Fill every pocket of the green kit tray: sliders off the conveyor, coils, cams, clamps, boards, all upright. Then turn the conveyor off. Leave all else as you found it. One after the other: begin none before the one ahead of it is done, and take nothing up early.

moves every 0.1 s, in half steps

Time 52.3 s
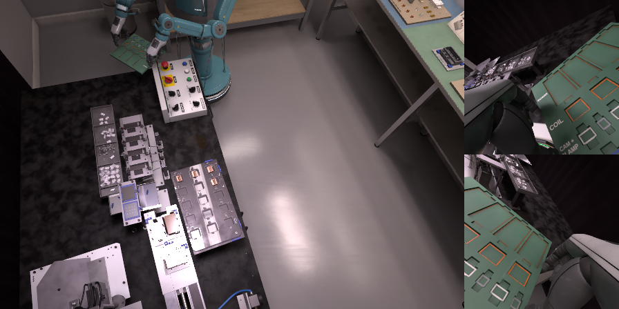C563 R368816583506600497442501419036t509512624i513583625m506543573e364807664 L415816552494600504554499584034t510486624i513418625m506456573e496794592

B494509496
B498504498
B500508497
B501519494
B502532490
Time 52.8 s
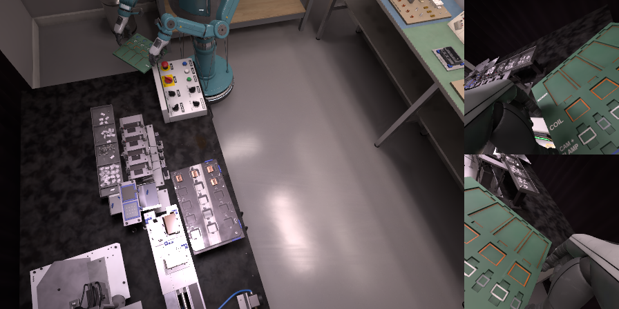C563 R372816584506600497440501420036t509512624i513583625m506543573e370807665 L418816552495600504555499584034t510486624i513418625m506456573e500794590

B503543487
B504552484
B504558481
B505561480
B505562480
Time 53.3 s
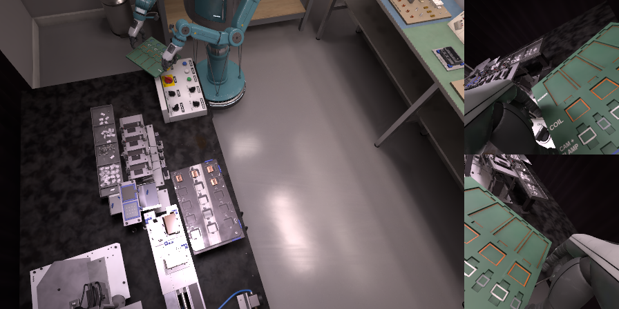C563 R393816579506600496435501424036t509512624i513583625m506543573e396807660 L437816543495600505560499580034t510486624i513418625m506456573e521794576

B505562480
B505558481
B504552482
B503544485
B503535489
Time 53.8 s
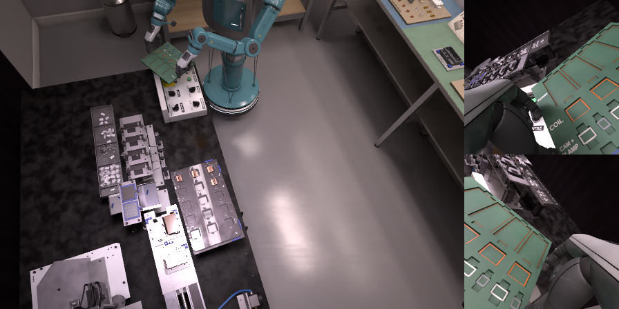C563 R414816571505600496430501429036t509512624i513583625m506543573e423807652 L456816533495600505566499575034t510486624i513418625m506456573e541794560

B502524492
B501512496
B501504499
B503505498
B506511495
